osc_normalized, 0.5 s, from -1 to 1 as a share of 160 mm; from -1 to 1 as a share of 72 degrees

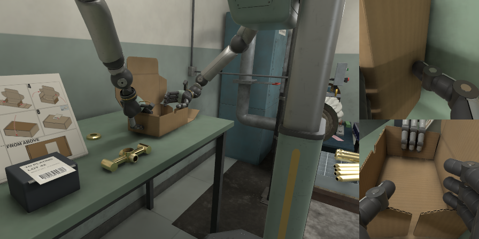R 481 -128 97, -1 99 -14, 97 4 22, 58, tips 0 -38 145, 23 37 146, 0 37 147, -23 37 147. L 457 129 43, 3 -44 -90, -7 89 -44, 11, tips 0 0 141, 23 -29 146, 0 -28 147, -23 -28 146. Base. Camera -155 791 336, 52 -81 -28, -84 -55 2

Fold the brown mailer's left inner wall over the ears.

[0.000, 0.000, 0.000, 0.000, 0.000, 0.000, 0.05, 0.000, -0.008, 0.007, 0.000, 0.000, 0.000, 0.000, 0.000, 0.000, 0.000, 0.000, 0.000, 0.000, 0.000, 0.000, 0.000, 0.000, 0.000, 1.00, 0.000, 0.012, 0.011, 0.000, 0.000, 0.000, 0.000, 0.000, 0.000, 0.000, 0.011, -0.006, 0.000, 0.000, 0.000]
